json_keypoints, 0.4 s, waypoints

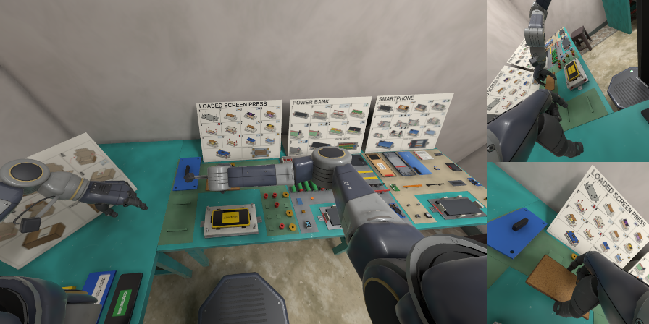R 505 49 82, 3 0 -100, 100 -6 3, 43, tips 15 6 124, 15 85 126, 7 44 64, -10 41 57, -21 41 52. L 363 341 169, 0 -1 -100, -17 99 -1, 51, tips 15 -2 124, 15 -92 126, 6 -44 74, -10 -40 66, -21 -39 59. Base. Camera 111 -5 666, 65 -6 -76, -8 -100 0
{"right": {"points": [501.7, 48.2, 201.7, 473.5, 50.6, 80.9, 536.8, 46.6, 82.7], "thumb": [15.2, 6.2, 124.4], "index": [15.5, 85.3, 125.6], "middle": [6.5, 43.8, 63.7], "ring": [-9.9, 41.2, 56.9], "little": [-21.4, 40.7, 51.6]}, "left": {"points": [362.7, 341.7, 288.8, 357.2, 375.7, 168.5, 369.4, 305.9, 169.1], "thumb": [15.2, -1.9, 124.3], "index": [15.2, -91.9, 125.7], "middle": [6.3, -43.5, 74.4], "ring": [-9.9, -39.9, 65.7], "little": [-21.0, -39.4, 59.2]}, "base": [0.0, 0.0, 0.000]}

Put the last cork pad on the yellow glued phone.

{"right": {"points": [405.7, 30.6, 216.1, 384.1, 30.8, 95.6, 432.9, 30.1, 96.7], "thumb": [16.1, 25.7, 123.2], "index": [16.7, 66.3, 124.1], "middle": [6.6, 45.0, 62.6], "ring": [-10.1, 42.4, 55.8], "little": [-21.5, 41.8, 50.5]}, "left": {"points": [363.2, 342.0, 288.6, 357.0, 376.0, 168.3, 370.1, 306.5, 168.8], "thumb": [14.9, -1.3, 124.3], "index": [15.2, -91.8, 125.7], "middle": [6.3, -43.6, 74.5], "ring": [-9.9, -39.8, 65.3], "little": [-21.6, -39.5, 58.6]}, "base": [0.0, -0.1, 0.000]}
